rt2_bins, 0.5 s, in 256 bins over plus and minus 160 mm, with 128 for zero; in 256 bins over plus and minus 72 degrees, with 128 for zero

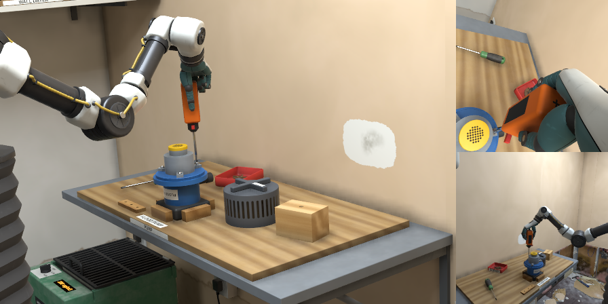R 617 -307 305, 1 2 -100, 92 39 2, 35, tips 12 20 124, 24 70 125, 8 71 125, -10 43 56, -22 42 51. Base. Camera -1112 -1277 640, 87 44 -23, 43 -90 -7

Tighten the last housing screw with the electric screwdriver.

0 129 128 127 128 128 127 202 128 128 128 128 128 128 128 128 128 128 128 128 128 128 128 128 128 128
